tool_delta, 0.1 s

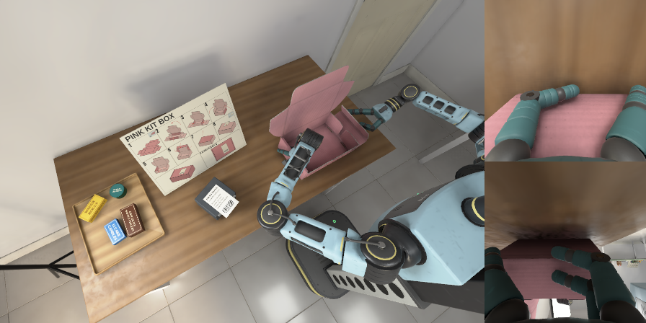R 550 841 554, -70 59 -39, 49 0 -87, 66, tips 18 -92 115, 19 -10 116, -19 -12 113, -19 -93 115. L 239 892 386, -6 100 -2, -49 -1 87, 66, tips 19 92 115, 19 10 116, -19 10 115, -19 93 114. Base. Camera 898, 1 91 42, 100 -1 0

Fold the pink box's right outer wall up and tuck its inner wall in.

R488499500500500500499i500500500m500501502r500500500 L499499506501501500500t500500500i500500500m500501500r500500500 B500500500
